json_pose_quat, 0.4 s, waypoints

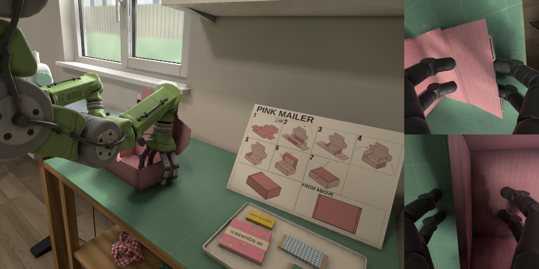R 462 -69 22, -15 -4 -99, -1 100 -4, 79, tips 19 -48 146, 18 48 147, -18 48 147, -18 -48 147. L 449 245 22, -9 -41 -91, 26 87 -41, 40, tips 18 28 131, 18 -28 130, -18 -28 131, -18 31 131. Base. Camera 8 -584 417, 75 57 -33, 63 -77 9
{"right": {"position": [0.462, -0.069, 0.022], "rotation": [0.075, 0.006, -0.997, 0.019], "gripper": 0.079, "thumb": [0.019, -0.048, 0.146], "index": [0.018, 0.048, 0.147], "middle": [-0.018, 0.048, 0.147], "ring": [-0.018, -0.048, 0.147]}, "left": {"position": [0.449, 0.245, 0.022], "rotation": [0.014, -0.139, -0.967, 0.212], "gripper": 0.040, "thumb": [0.018, 0.028, 0.131], "index": [0.018, -0.028, 0.130], "middle": [-0.018, -0.028, 0.131], "ring": [-0.018, 0.031, 0.131]}, "base": [0.000, 0.000, 0.000]}

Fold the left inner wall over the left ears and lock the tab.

{"right": {"position": [0.457, -0.070, 0.009], "rotation": [0.092, 0.005, -0.995, 0.040], "gripper": 0.080, "thumb": [0.019, -0.047, 0.147], "middle": [-0.018, 0.064, 0.147]}, "left": {"position": [0.457, 0.237, 0.028], "rotation": [-0.004, -0.011, -0.963, 0.268], "gripper": 0.031, "thumb": [0.018, 0.028, 0.130], "index": [0.018, -0.020, 0.130], "middle": [-0.018, -0.020, 0.131]}}
